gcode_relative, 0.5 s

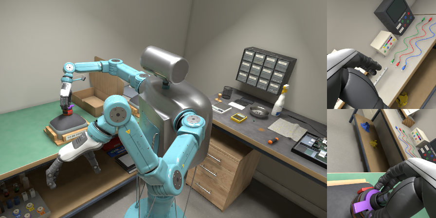R 446 -474 195, -2 -2 -100, 52 85 -3, 40, tips 15 17 125, 24 71 125, 7 72 125. L 551 352 420, 0 0 -100, -100 0 0, 96, tips 15 12 123, 21 -106 124, 4 -106 125. Base. Camera 632 863 909, -48 -74 -47, -87 48 12

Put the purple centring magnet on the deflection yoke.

T1 G91 G1 X-0.1 Y-0.1 Z36.5 A0.0 B0.0 C0.0 S49.7
T1 M100 (thumb) 0.1 -5.6 0.4
T1 M100 (index) 0.2 8.0 0.1
T1 M100 (middle) 0.0 6.5 0.2
